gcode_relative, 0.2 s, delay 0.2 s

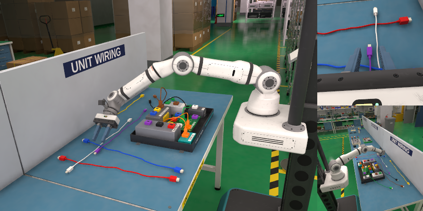R 726 444 55, -3 82 -57, 100 3 -1, 37. Base. Camera 25 1320 636, 38 -85 -37, -92 -40 -4

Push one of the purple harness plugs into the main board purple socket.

G91 G1 X-1.3 Y7.1 Z-14.1 A0.0 B0.0 C0.0 S24.9
